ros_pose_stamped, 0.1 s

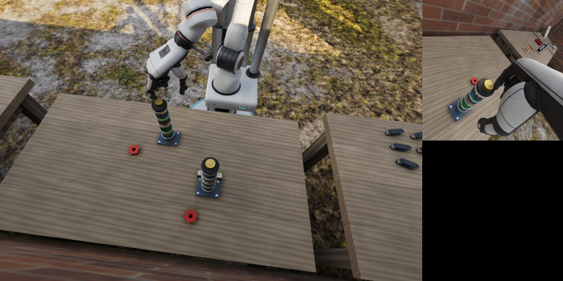R 418 -220 279, 1 -1 -100, 46 -89 1, 54, tips 21 16 177, 20 120 178, 9 62 105, -14 57 93, -30 55 84. Base. Camera 922 -24 853, -49 -2 -87, -11 99 4
pose: {position: {x: 0.4177, y: -0.2199, z: 0.2791}, orientation: {x: 0.972, y: 0.236, z: 0.003, w: 0.005}}
gripper: {position: 0.0538}
thumb: {thumb_x: 0.0212, thumb_y: 0.0156, thumb_z: 0.1768}
index: {index_x: 0.0199, index_y: 0.1195, index_z: 0.1782}
middle: {middle_x: 0.0091, middle_y: 0.0620, middle_z: 0.1051}
ring: {ring_x: -0.0140, ring_y: 0.0568, ring_z: 0.0935}
little: {little_x: -0.0303, little_y: 0.0553, little_z: 0.0844}
base: {forward: 0.0000, left: 0.0000, turn_left: 0.000}

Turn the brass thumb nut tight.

pose: {position: {x: 0.4151, y: -0.2133, z: 0.2790}, orientation: {x: 0.971, y: 0.239, z: 0.003, w: 0.002}}
gripper: {position: 0.0488}
thumb: {thumb_x: 0.0219, thumb_y: 0.0156, thumb_z: 0.1767}
index: {index_x: 0.0222, index_y: 0.1094, index_z: 0.1782}
middle: {middle_x: 0.0091, middle_y: 0.0616, middle_z: 0.1045}
ring: {ring_x: -0.0141, ring_y: 0.0567, ring_z: 0.0935}
little: {little_x: -0.0300, little_y: 0.0552, little_z: 0.0843}
base: {forward: 0.0000, left: 0.0002, turn_left: 0.001}
